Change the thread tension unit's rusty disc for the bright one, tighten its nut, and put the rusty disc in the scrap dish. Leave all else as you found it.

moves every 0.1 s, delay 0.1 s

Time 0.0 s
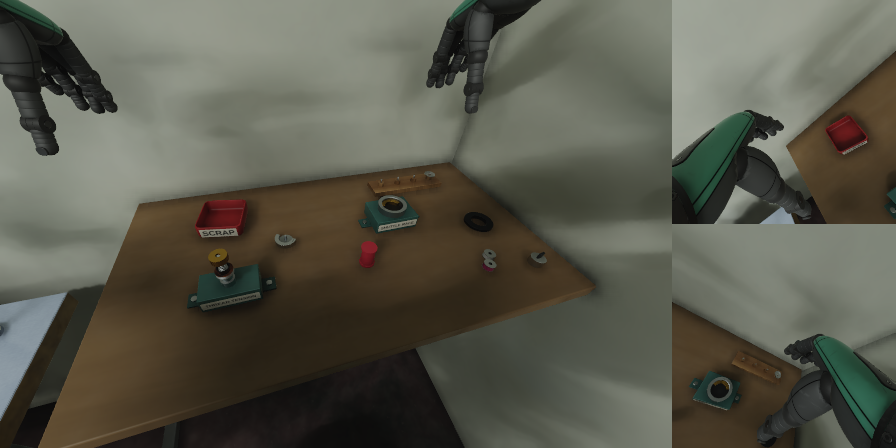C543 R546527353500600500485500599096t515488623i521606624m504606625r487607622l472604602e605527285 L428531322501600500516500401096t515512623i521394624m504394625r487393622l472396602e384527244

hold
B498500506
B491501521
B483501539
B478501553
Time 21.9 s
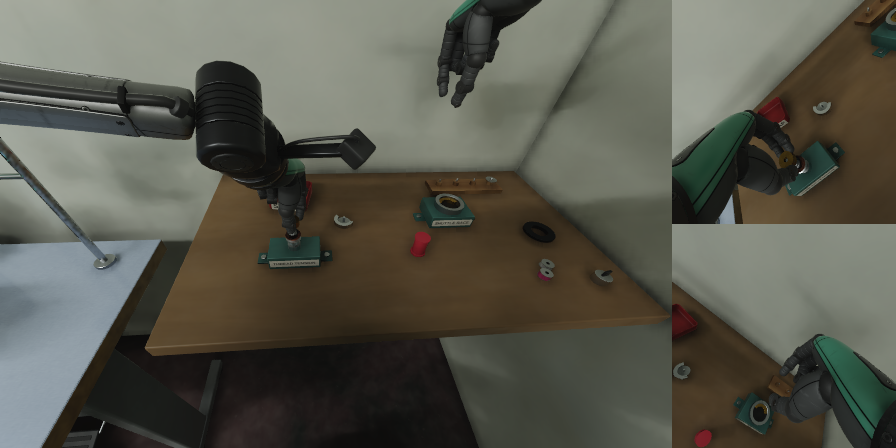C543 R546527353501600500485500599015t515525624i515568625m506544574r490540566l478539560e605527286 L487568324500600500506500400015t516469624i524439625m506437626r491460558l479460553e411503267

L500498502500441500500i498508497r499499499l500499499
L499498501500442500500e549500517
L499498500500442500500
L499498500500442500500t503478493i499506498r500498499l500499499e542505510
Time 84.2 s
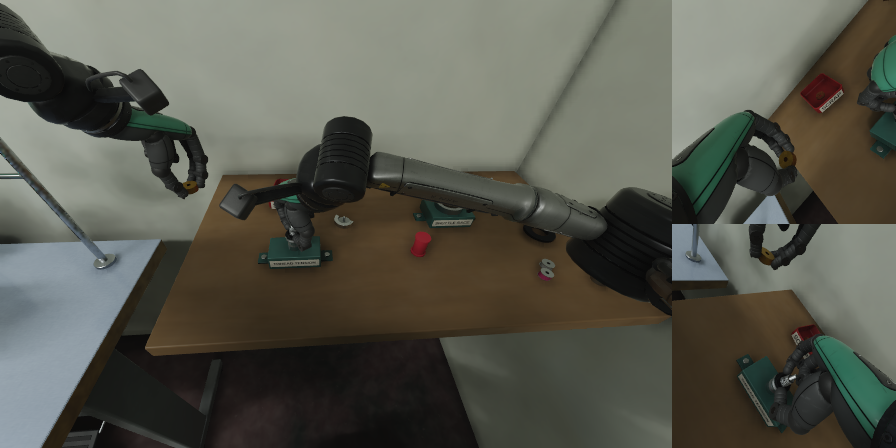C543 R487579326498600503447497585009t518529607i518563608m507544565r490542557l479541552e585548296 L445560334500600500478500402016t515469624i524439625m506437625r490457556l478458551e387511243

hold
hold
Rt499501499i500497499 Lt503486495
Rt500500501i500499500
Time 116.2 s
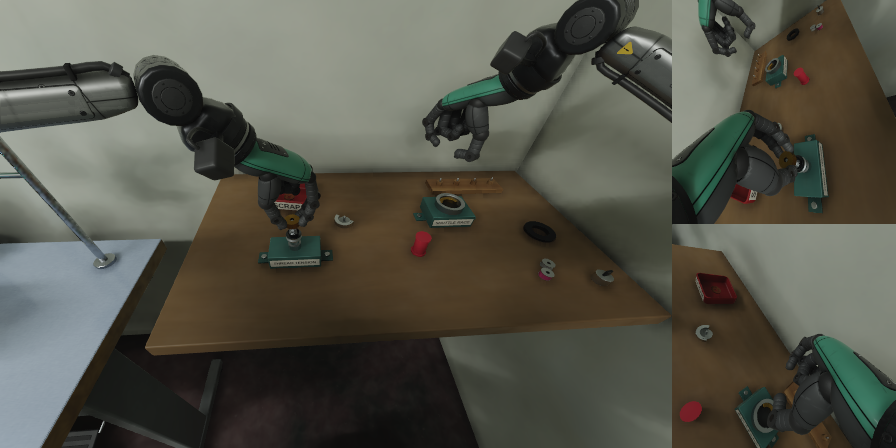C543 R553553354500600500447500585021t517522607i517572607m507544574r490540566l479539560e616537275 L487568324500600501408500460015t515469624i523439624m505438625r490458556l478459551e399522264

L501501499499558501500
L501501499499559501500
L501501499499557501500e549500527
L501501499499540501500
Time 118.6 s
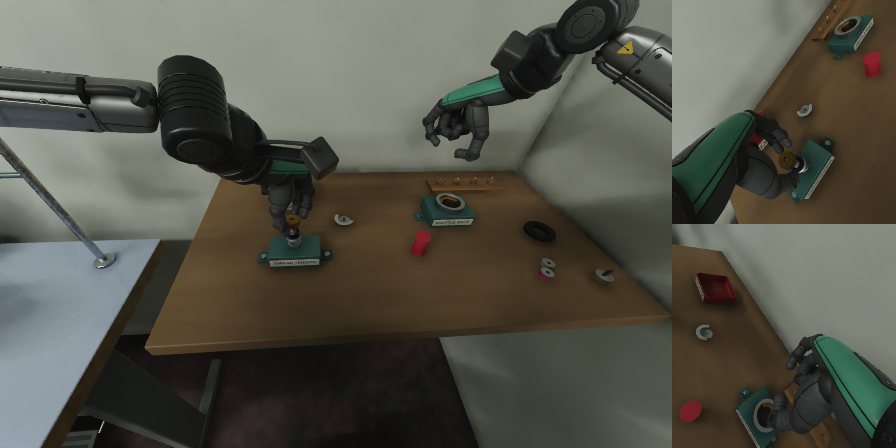C543 R553553354500600500447500585021t517522607i517572607m507544574r490540566l479539560e616537275 L487568324500600500474500403032t515477625i524430625m506430626r490460566l478460559e404505262

L501499501501442500500
L500499501500442500500e553486520
L500500500500442500500
L500499500500441501500e552499517
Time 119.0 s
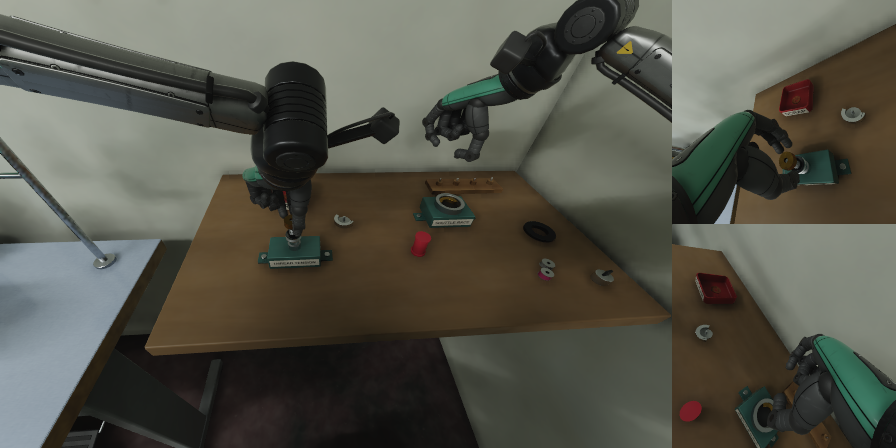C543 R553553354500600500447500585021t517522607i517572607m507544574r490540566l479539560e616537275 L487568325501600500544500410032t515477625i524430625m506430626r490460566l479461559e422498269

L500500499499441501500
L500500499499442500500
L501500499500442500500
L500500498500444500500
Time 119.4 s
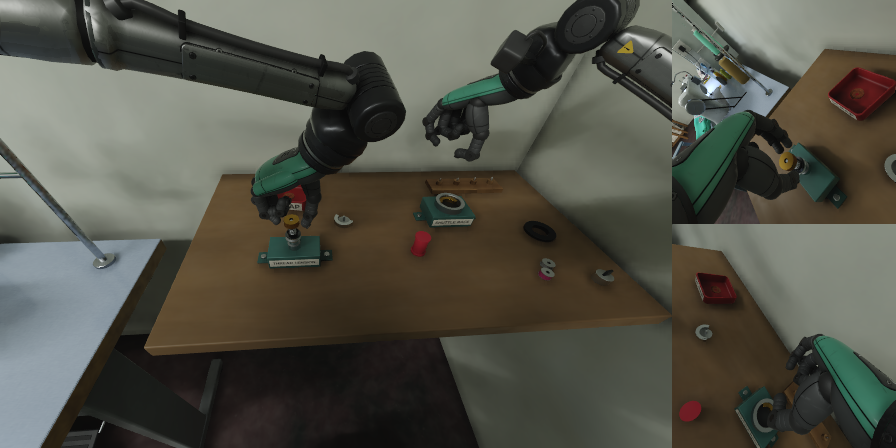C543 R553553354500600500447500585021t517522607i517572607m507544574r490540566l479539560e616537275 L487568325500600501599500483032t515477625i524430625m506430626r490460566l479461559e440500276

L500500498500461500500e514521510
L500500499499483500500
hold
hold
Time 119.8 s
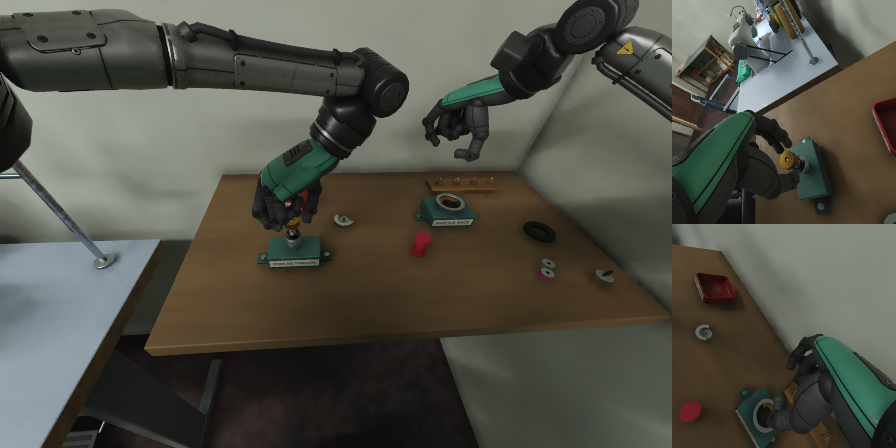C543 R553553354500600500447500585021t517522607i517572607m507544574r490540566l479539560e616537274 L487568325500600500596500529032t515477625i524430625m506430626r490460566l479461559e447508280

Lt500497500i500502500m500502500
L500500500500501500500t500494500i500505500m500506500
Lt500494500
L500500500500501500500t500494500i500505500m500506500
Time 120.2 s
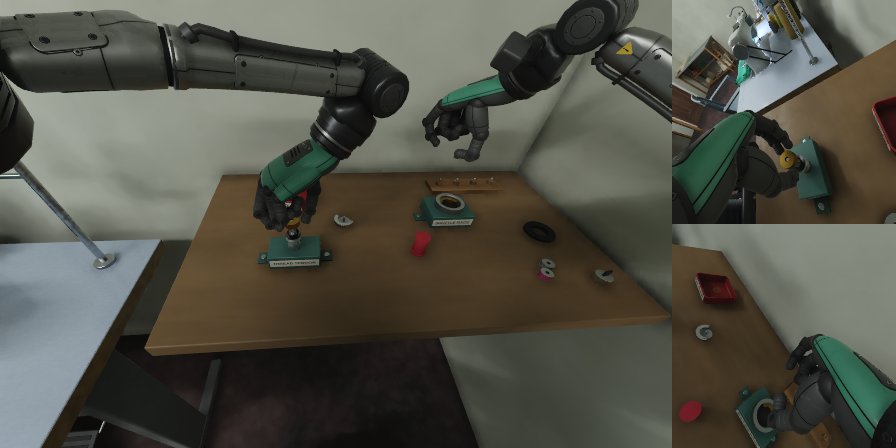C543 R553553354500600500447500585021t517522607i517572607m507544574r490540566l479539560e616537275 L487568325500600500596500528027t515474625i524432625m506432626r490460566l479461559e447508280

Lt500495500i500505500m500506500
L500499499500505500500t500500499i500505500m500501500
L500499500500524500500i500505500e491487494
L500500500500544500500t501490498i499503499m500505498
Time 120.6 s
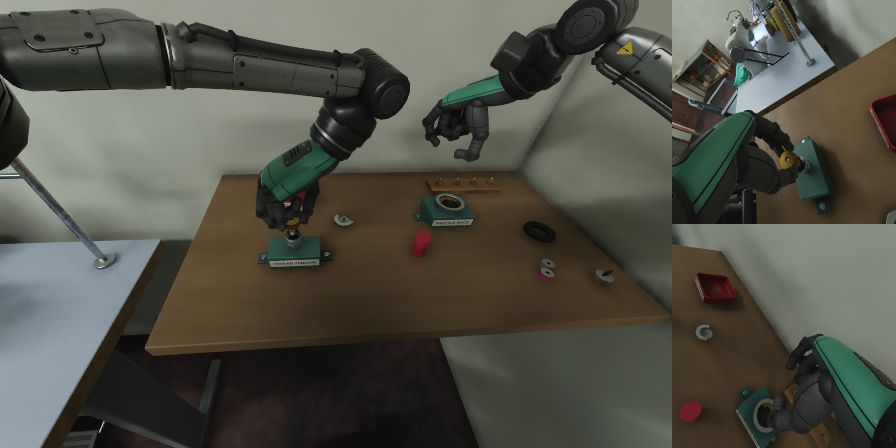C543 R553553354500600500447500585021t517522607i517572607m507544574r490540566l479539560e616537275 L487568324500600500598500522019t515471625i524437626m506436626r490460566l479461559e447508280

L501500500500555500500t501483495i499506497m499509496r500500497l500500498e472480488
L501499499500558500500t502476492i498509496m499512495l501500497
L500499499500558500500i498510496e459488485
L500499500499557500500t502479493m500512495r500500497l501499497
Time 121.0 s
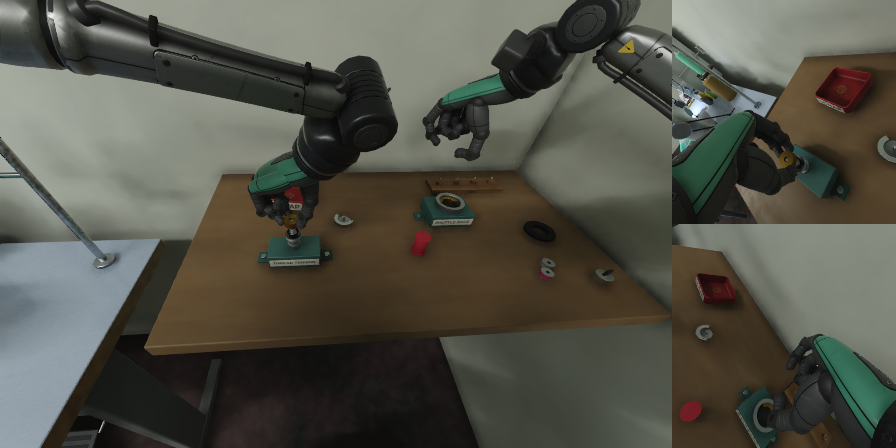C543 R553553354500600500447500585021t517522607i517572607m507544574r490540566l479539560e616537275 L487568324500600500584500446015t515468624i524438625m506437626r490460563l479461557e436500276

L500499500499557501500e452500482
L500499499500557500500r500500497l500500498
L500500499500557500500r500499497l500500498e450513479
L500500499499557500500
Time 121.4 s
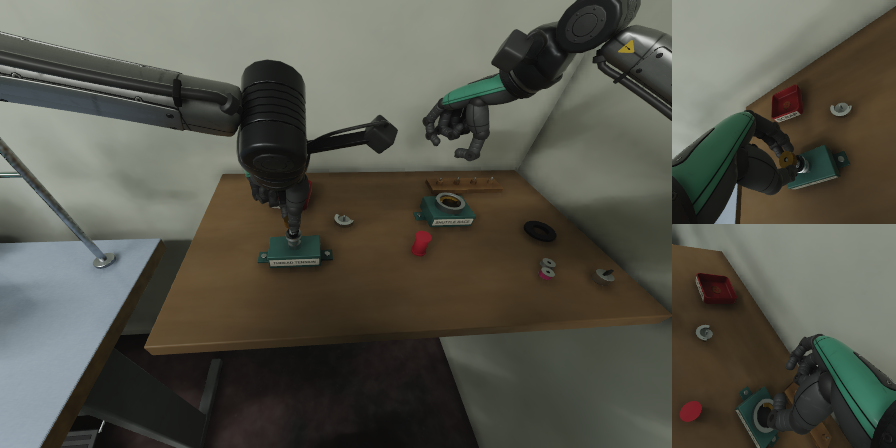C543 R553553354500600500447500585021t517522607i517572607m507544574r490540566l479539560e616537275 L487568324500600500517500401015t515468624i523438625m506437626r490460561l479460555e417500268

L500500499499554500500i499509497r500499497l500499498
L500500499499550500500e472522488
L500500499500548499500
L500500500500547499500t501479492r500499499l500499499
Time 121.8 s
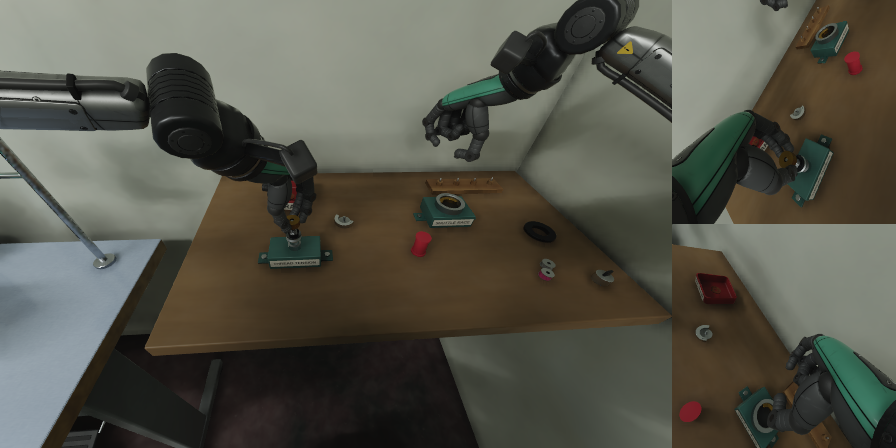C543 R553553354500600500447500585021t517522607i517572607m507544574r490540566l479539560e616537274 L487568324499600500444499417015t515468624i524439625m506437626r490459558l478460552e402509262

L501501500500547500500e496538510
L501501500499550500500e505549518
L500501499499554500500t501478492r500499499l500499499
L500501499499557500500
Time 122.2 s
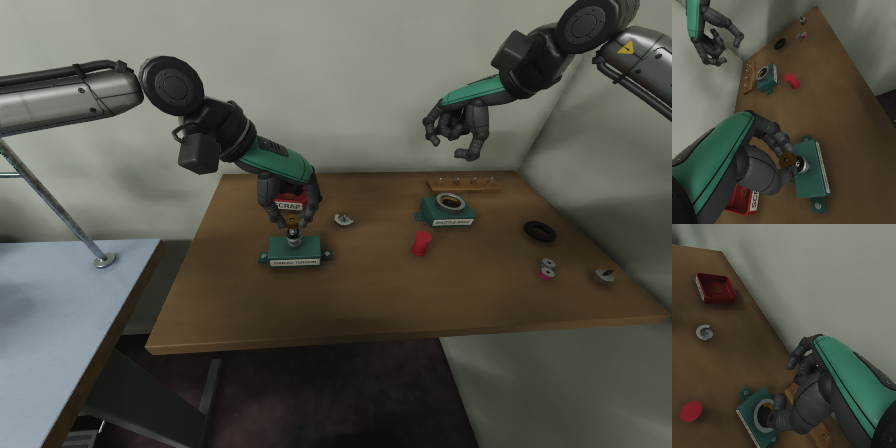C543 R553553354500600500447500585021t517522607i517572607m507544574r490540566l479539560e616537275 L487568324500600500404500473015t515469624i524439625m506438625r490458557l478459552e399524265

L501501499499558501500
L501501499499558501500
L501501499499555501500e547497525
L501500499499536501500
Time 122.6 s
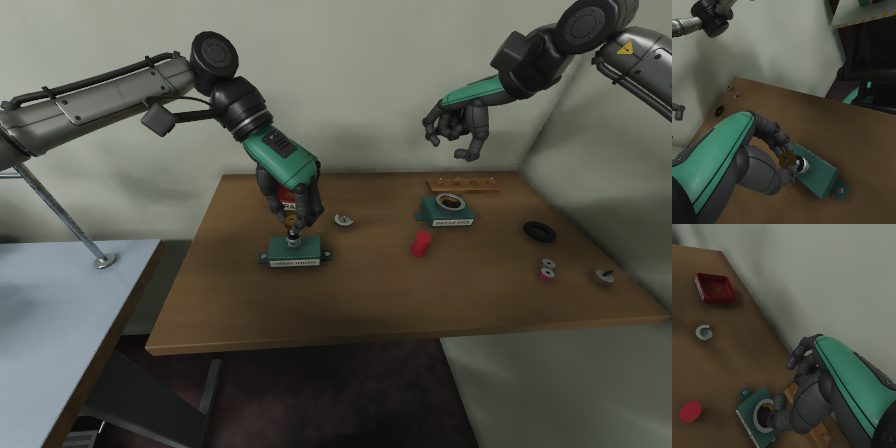C543 R553553354500600500447500585021t517522607i517572607m507544574r490540566l479539560e616537275 L486568324500600500410500543015t515469624i524439625m506438625r490458556l478458551e413532276

hold
L501500498500503501500
hold
hold
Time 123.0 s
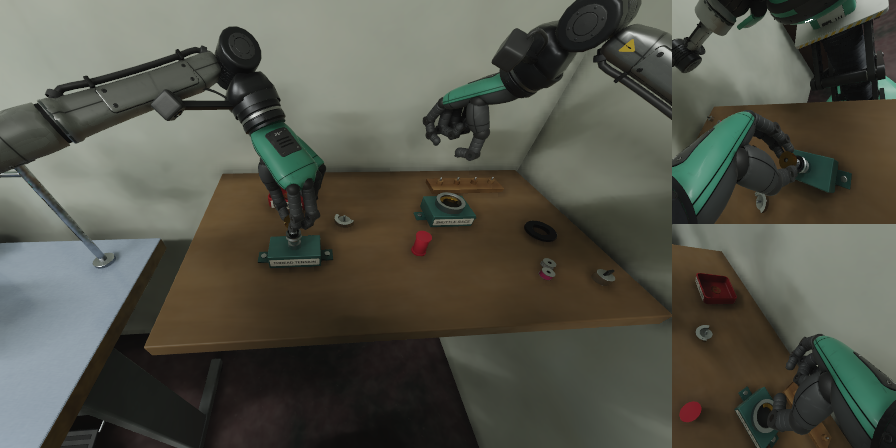C543 R553553354500600500447500585021t517522607i517572607m507544574r490540566l479539560e616537274 L486568324501600500427501569015t515469624i524439625m506438625r490458556l478458551e421530279

Lt501482495i499505499m500508497
L501500498500499501500t500494498i500502499m500503499
Lt500501500i500499500m500499500
L501501499500495501500t500501500
L501501499500477502500t500501500i500498500m500498500
